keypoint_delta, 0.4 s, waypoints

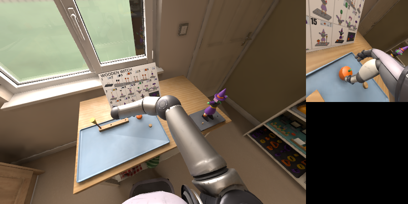R -103 585 417, 8 97 24, 77 -21 60, 59, tips 12 4 105, 20 75 105, 5 75 105, -8 34 55. Base. Head -7 49. Camera 657, 0 75 66, 100 0 0

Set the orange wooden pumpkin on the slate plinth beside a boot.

R503541497497500495504499501t500500500i500500500m500500500r500500500 B500500500
